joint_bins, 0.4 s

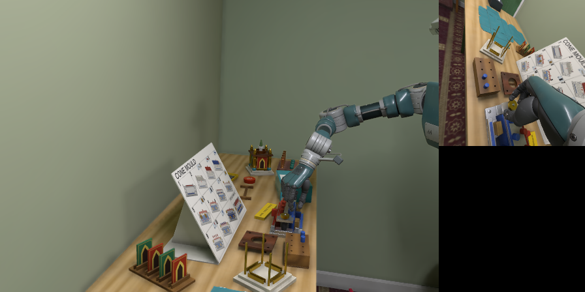R joints 68 27 -87 94 -133 55 -138, 568 58 114, 0 0 -100, 82 57 0, 12, tips 15 28 125, 15 66 126, 6 44 74, -10 41 66, -22 39 59. Torso joints 760. Base. Camera 878 1297 617, -4 -97 -24, -100 3 3

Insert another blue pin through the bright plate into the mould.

128 82 125 97 114 140 149 31 128 128 128 128 128 128 128 128 128 128 128 128 128 128 128 128 128 128 128
